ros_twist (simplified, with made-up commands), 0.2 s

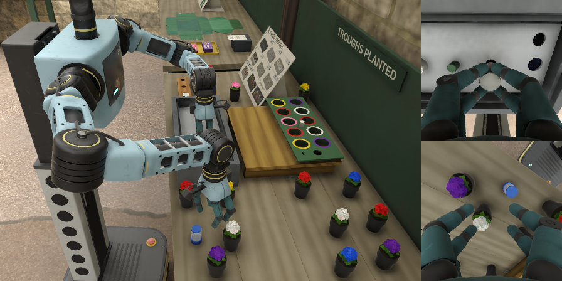R 422 -327 152, 0 1 -100, -62 79 1, 48, tips 19 -33 131, 19 32 131, -19 32 131, -19 -32 131. L 386 72 129, 1 0 -100, 14 -99 0, 3, tips 19 7 130, 19 -13 130, -19 -14 130, -19 10 130. Base. Camera 412 -983 862, 0 81 -59, 100 2 2

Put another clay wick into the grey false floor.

right_twist: {linear: {x: 0.000, y: 0.000, z: 0.000}, angular: {x: 0.00, y: 0.00, z: 0.00}}
right_gripper: {position: 0.049}
right_thumb: {thumb_x: 0.000, thumb_y: 0.000, thumb_z: 0.000}
right_index: {index_x: 0.000, index_y: 0.000, index_z: 0.000}
right_middle: {middle_x: 0.000, middle_y: 0.000, middle_z: 0.000}
right_ring: {ring_x: 0.000, ring_y: 0.000, ring_z: 0.000}
left_twist: {linear: {x: 0.004, y: 0.001, z: -0.024}, angular: {x: 0.05, y: 0.02, z: 0.00}}
left_gripper: {position: 0.000}
left_thumb: {thumb_x: 0.000, thumb_y: 0.000, thumb_z: 0.000}
left_index: {index_x: 0.000, index_y: 0.000, index_z: 0.000}
left_middle: {middle_x: 0.000, middle_y: 0.000, middle_z: 0.000}
left_ring: {ring_x: 0.000, ring_y: 0.000, ring_z: 0.000}
cmd_vel: {linear: {x: 0.000, y: 0.000}, angular: {z: 0.00}}
